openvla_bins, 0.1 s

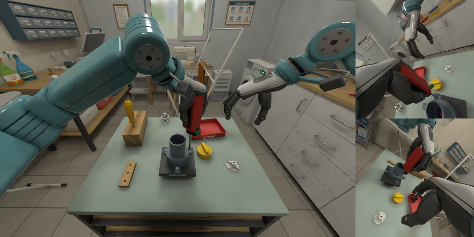R 199 -3 387, 0 82 57, -91 -24 35, 66, tips 15 7 125, 24 88 126, 7 87 125. L 43 -4 369, 5 79 61, -71 46 -54, 36, tips 14 -19 124, 23 -70 126, 7 -71 125. Base. Head 0 35. Camera 1285, 0 -82 -57

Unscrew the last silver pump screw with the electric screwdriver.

128 128 128 128 128 128 175 128 128 128 128 128 128 128 128 128 128 128 128 128 128 128 57 128 128 128 128 128 128 128 128 128 128 128 128 128 128
